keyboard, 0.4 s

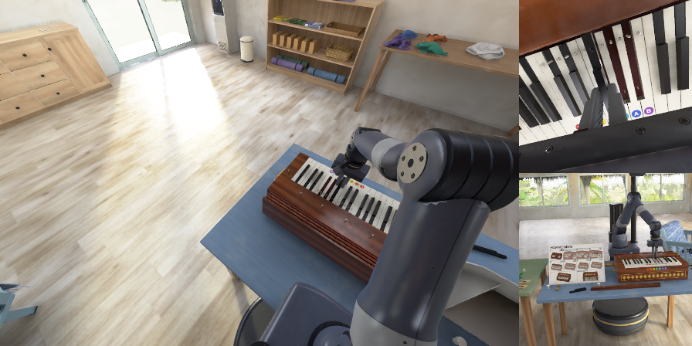R 320 599 431, 1 100 0, -79 1 61, 10. Base. Camera 775, 0 78 63, 100 0 0

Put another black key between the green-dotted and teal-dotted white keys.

> f4 w1 x10
